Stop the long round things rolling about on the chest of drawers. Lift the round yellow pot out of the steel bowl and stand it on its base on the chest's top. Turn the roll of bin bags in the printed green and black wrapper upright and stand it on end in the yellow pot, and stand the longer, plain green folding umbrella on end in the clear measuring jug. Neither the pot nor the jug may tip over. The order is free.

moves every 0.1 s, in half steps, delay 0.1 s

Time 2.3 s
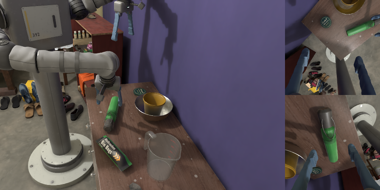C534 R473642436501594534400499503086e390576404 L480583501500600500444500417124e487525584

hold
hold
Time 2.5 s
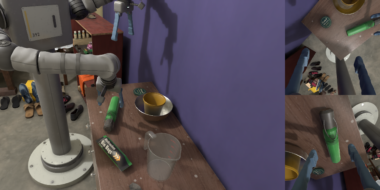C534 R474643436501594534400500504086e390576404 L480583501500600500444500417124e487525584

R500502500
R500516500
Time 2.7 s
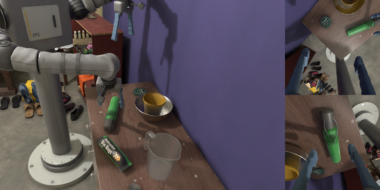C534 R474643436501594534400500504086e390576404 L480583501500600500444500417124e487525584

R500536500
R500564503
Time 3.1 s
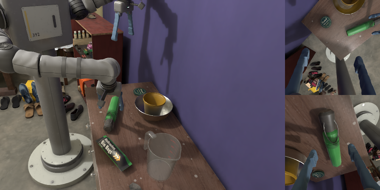C534 R474651436501594534400500504086e390580406 L480583501500600500444500417124e487525584

R500578503
R500562503
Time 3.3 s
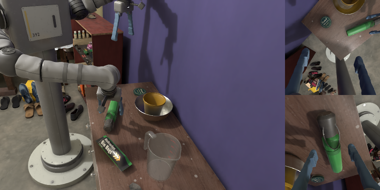C534 R474658436501594534400500504086e391584407 L480583501500600500444500417124e487525584

R500544503
hold
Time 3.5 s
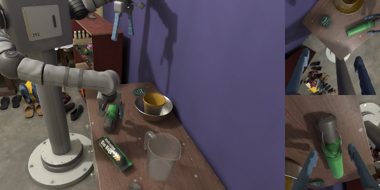C534 R474662436501594534400500504086e391586408 L480583501500600500444500417124e487525584

R500510500
hold
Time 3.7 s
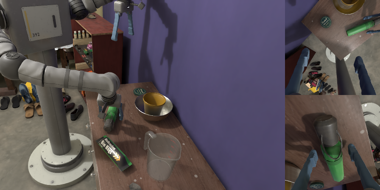C534 R474663436501594534400500504086e391587408 L480583501500600500444500417124e487525584

R500502500500500500460
R500500500500500500460
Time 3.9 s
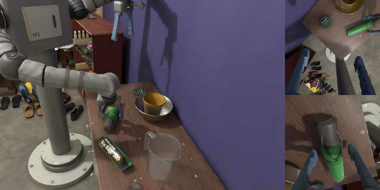C534 R474664436501594534400500504086e391587408 L480583501500600500444500417124e487525584

R500500500500500500460
R499500502500500500460
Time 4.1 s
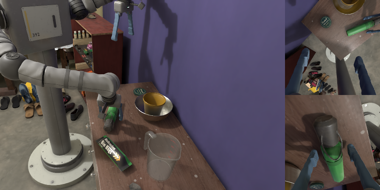C534 R474664436501594534400500504060e391587408 L480583501500600500444500417124e487525584

R500500500500500500460
R500500500500500500490
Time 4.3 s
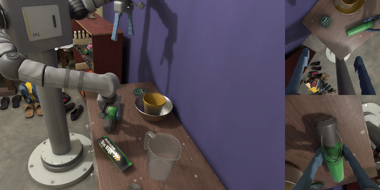C534 R474664436501594534400500504050e391587408 L480583501500600500444500417124e487525584

R500500500500500500490
R500500500500500500490
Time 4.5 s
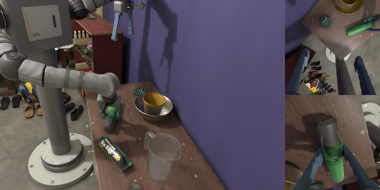C534 R474664436501594534400500504050e391587408 L480583501500600500444500417124e487525584

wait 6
R500484500497498497500
R500464500495496496500
R501428498491492492500
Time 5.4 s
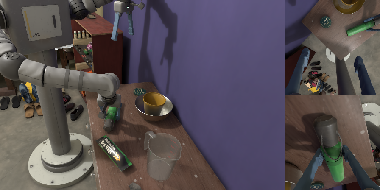C534 R474662436502595533400501503050e390586407 L480583501500600500444500417124e487525584

R502400494486488488500
R503382490479482485500
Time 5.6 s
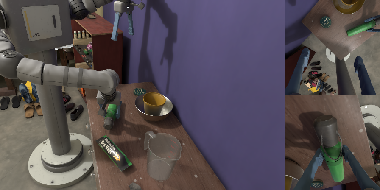C534 R474657436503595531400503502050e389581405 L480583501500600500444500417124e487525584

R503376484474480481500e481422470
R504376483471476478500
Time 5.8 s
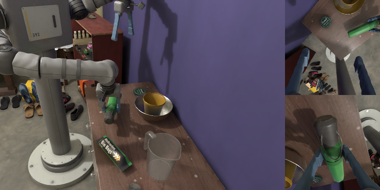C534 R474645435508597523401509494050e388575402 L480583501500600500444500417124e487525584

R505376478470476477500
R505378478469474478500
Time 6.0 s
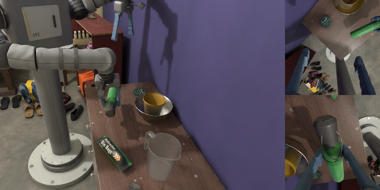C534 R474637434512598517402514489050e386568400 L480583501500600500444500417124e487525584

R505380478467474477500
R505380478467474477500
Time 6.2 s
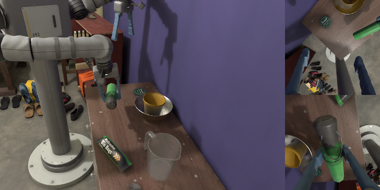C534 R475627432517598509404518480050e384561399 L480583501500600500444500417124e487525584

R507380477468474476500
R507378477468474476500
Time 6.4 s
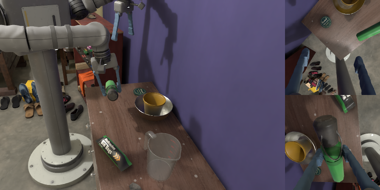C534 R475618430524597500407523471050e382554398 L480583501500600500444500417124e487525584

R507380477467474477500
R508382475467474477500e470434495
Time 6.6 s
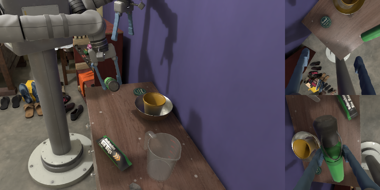C534 R476608428531595494411526462050e380547397 L480583501500600500444500417124e487525584

R513388472467474477500
R528408458467474477500
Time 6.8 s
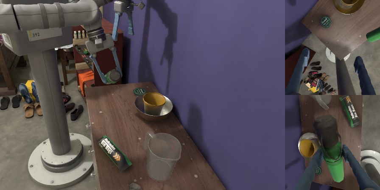C534 R477598426538592487416528452050e377542397 L480583501500600500444500417124e487525584

R544430443467474474500
R562458427467474474500
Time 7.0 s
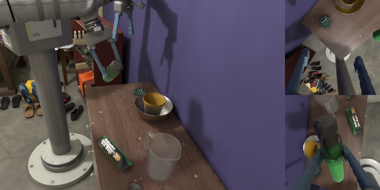C534 R479591423545588482422528444050e375540396 L480583501500600500444500417124e487525584

R575478412467474474500
R585490404465474476500
